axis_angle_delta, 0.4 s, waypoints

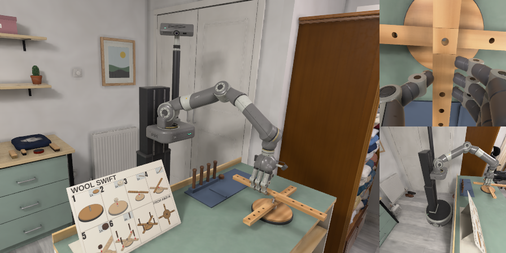R 741 65 118, -1 0 -100, 0 -100 0, 30, tips 0 -27 175, 30 26 178, 0 27 178, -30 27 178. Base. Camera 1265 -997 710, -69 68 -25, 70 72 4

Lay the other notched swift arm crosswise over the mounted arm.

position: 0.0 0.1 -0.3; rotation: -0.23 -0.93 -0.30 1.0; gripper: 1.5; thumb: 0.0 2.2 -0.8; index: 0.0 -1.3 -0.4; middle: 0.0 -1.2 -0.4; ring: 0.0 -1.2 -0.4
